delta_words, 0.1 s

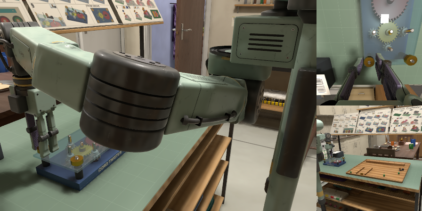R -277 303 522, 0 100 0, 88 0 -48, 34. Base. Camera 384, 0 36 93, 100 0 0

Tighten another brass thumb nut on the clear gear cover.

R right 0 ccw 27 B500500500
